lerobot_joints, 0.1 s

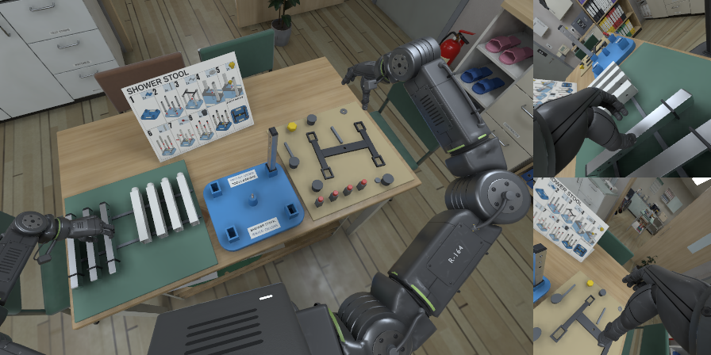R joints 119 62 -102 76 97 -70 5, 595 -399 1149, 0 0 -100, 99 16 0, 81, tips 13 -10 103, 18 89 104, 3 90 105, -11 90 102, -24 88 86. L joints 65 68 -85 71 127 -67 -93, 479 402 825, 0 0 -100, -16 99 0, 31, tips 13 -18 104, 20 -61 105, 5 -61 105, -8 -34 55, -18 -33 50. Torso joints 702. Base. Camera 130 -31 1683, 45 -13 -88, -24 -97 2
{"right_j1.pos": 119.1, "right_j2.pos": 61.7, "right_j3.pos": -102.1, "right_j4.pos": 75.9, "right_j5.pos": 96.5, "right_j6.pos": -69.5, "right_j7.pos": 5.4, "right_grip.pos": 100, "right_thumb_x.pos": 12.7, "right_thumb_y.pos": -10.4, "right_thumb_z.pos": 103.3, "right_index_x.pos": 17.7, "right_index_y.pos": 89.1, "right_index_z.pos": 104.2, "right_middle_x.pos": 3.3, "right_middle_y.pos": 89.7, "right_middle_z.pos": 105.3, "right_ring_x.pos": -10.5, "right_ring_y.pos": 90.0, "right_ring_z.pos": 102.1, "right_little_x.pos": -23.7, "right_little_y.pos": 87.9, "right_little_z.pos": 85.7, "left_j1.pos": 65.1, "left_j2.pos": 68.1, "left_j3.pos": -84.9, "left_j4.pos": 71.1, "left_j5.pos": 126.6, "left_j6.pos": -66.5, "left_j7.pos": -93.1, "left_grip.pos": 38, "left_thumb_x.pos": 12.6, "left_thumb_y.pos": -17.7, "left_thumb_z.pos": 104.5, "left_index_x.pos": 19.6, "left_index_y.pos": -60.9, "left_index_z.pos": 105.1, "left_middle_x.pos": 5.3, "left_middle_y.pos": -61.1, "left_middle_z.pos": 105.0, "left_ring_x.pos": -8.4, "left_ring_y.pos": -33.8, "left_ring_z.pos": 55.4, "left_little_x.pos": -17.9, "left_little_y.pos": -32.7, "left_little_z.pos": 50.2, "t1.pos": 702.0, "forward.pos": 0.0, "left.pos": 0.0, "turn_left.pos": 0.0}

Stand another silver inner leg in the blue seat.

{"right_j1.pos": 119.1, "right_j2.pos": 61.7, "right_j3.pos": -102.1, "right_j4.pos": 75.9, "right_j5.pos": 96.6, "right_j6.pos": -69.5, "right_j7.pos": 5.4, "right_grip.pos": 100, "right_thumb_x.pos": 12.5, "right_thumb_y.pos": -10.3, "right_thumb_z.pos": 103.3, "right_index_x.pos": 17.8, "right_index_y.pos": 89.0, "right_index_z.pos": 104.3, "right_middle_x.pos": 3.3, "right_middle_y.pos": 89.6, "right_middle_z.pos": 105.3, "right_ring_x.pos": -10.6, "right_ring_y.pos": 89.9, "right_ring_z.pos": 102.2, "right_little_x.pos": -23.7, "right_little_y.pos": 87.8, "right_little_z.pos": 85.8, "left_j1.pos": 62.6, "left_j2.pos": 66.5, "left_j3.pos": -84.7, "left_j4.pos": 68.2, "left_j5.pos": 128.0, "left_j6.pos": -65.7, "left_j7.pos": -96.0, "left_grip.pos": 38, "left_thumb_x.pos": 12.7, "left_thumb_y.pos": -17.8, "left_thumb_z.pos": 104.5, "left_index_x.pos": 19.6, "left_index_y.pos": -61.4, "left_index_z.pos": 105.1, "left_middle_x.pos": 5.3, "left_middle_y.pos": -61.7, "left_middle_z.pos": 105.0, "left_ring_x.pos": -8.8, "left_ring_y.pos": -34.5, "left_ring_z.pos": 54.5, "left_little_x.pos": -17.7, "left_little_y.pos": -32.7, "left_little_z.pos": 50.3, "t1.pos": 701.9, "forward.pos": 0.1, "left.pos": -0.1, "turn_left.pos": 0.0}
